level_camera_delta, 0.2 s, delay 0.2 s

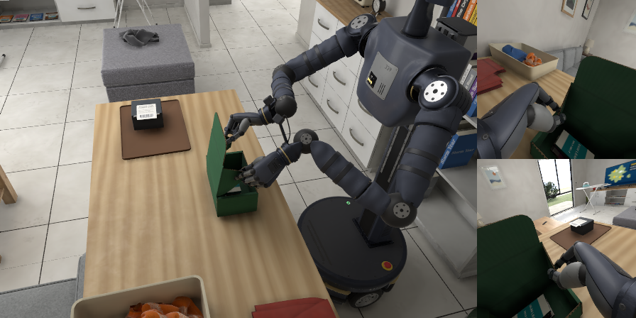R -16 774 954, -52 66 -55, -77 -8 63, 0, tips 23 44 123, 15 60 127, 6 45 63, -10 42 56, -22 42 51. L 23 775 788, -71 65 26, 41 8 91, 0, tips 19 -36 124, 16 -55 127, 7 -45 63, -10 -43 56, -22 -42 51. Base. Camera 927, 2 67 74, 100 -3 0

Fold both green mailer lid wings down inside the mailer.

R504503485498495497501t496523490i507464483m500500500r500501500l500500500 L496503512502505499501t493473488i507535482m500500500r500500500l500500500
